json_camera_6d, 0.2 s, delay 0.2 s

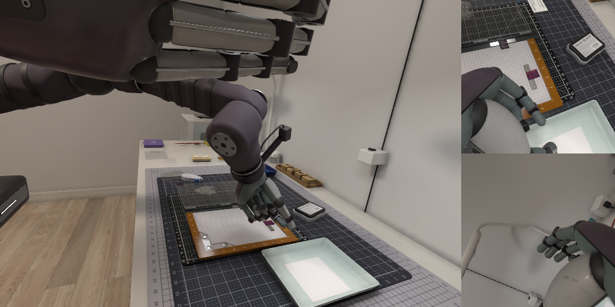R -12 -122 167, 45 -34 82, 88 29 -37, 114, tips 15 -24 137, 21 109 141, 4 109 141, -13 110 136, -28 111 118. L 119 152 485, 59 81 1, 25 -17 -95, 11, tips 15 -22 139, 15 -62 140, 7 -35 80, -9 -32 70, -22 -32 62. Camera 366, 8 -96 -27
{"right": {"position": [-0.012, -0.122, 0.167], "rotation": [0.111, -0.897, -0.428, 0.884, 0.286, -0.370], "gripper": 0.114, "thumb": [0.015, -0.024, 0.137], "index": [0.021, 0.109, 0.141], "middle": [0.004, 0.109, 0.141], "ring": [-0.013, 0.110, 0.136], "little": [-0.028, 0.111, 0.118]}, "left": {"position": [0.119, 0.152, 0.485], "rotation": [0.770, -0.563, 0.301, 0.253, -0.165, -0.953], "gripper": 0.011, "thumb": [0.015, -0.022, 0.139], "index": [0.015, -0.062, 0.140], "middle": [0.007, -0.035, 0.080], "ring": [-0.009, -0.032, 0.070], "little": [-0.022, -0.032, 0.062]}}

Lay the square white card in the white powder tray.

{"right": {"position": [-0.012, -0.122, 0.167], "rotation": [0.110, -0.897, -0.427, 0.884, 0.285, -0.371], "gripper": 0.114, "thumb": [0.015, -0.024, 0.137], "index": [0.021, 0.109, 0.141], "middle": [0.004, 0.109, 0.141], "ring": [-0.013, 0.110, 0.136], "little": [-0.028, 0.111, 0.118]}, "left": {"position": [0.043, 0.087, 0.482], "rotation": [0.794, -0.560, 0.234, 0.192, -0.135, -0.972], "gripper": 0.011, "thumb": [0.015, -0.022, 0.139], "index": [0.015, -0.062, 0.140], "middle": [0.007, -0.035, 0.080], "ring": [-0.009, -0.032, 0.070], "little": [-0.022, -0.032, 0.063]}}
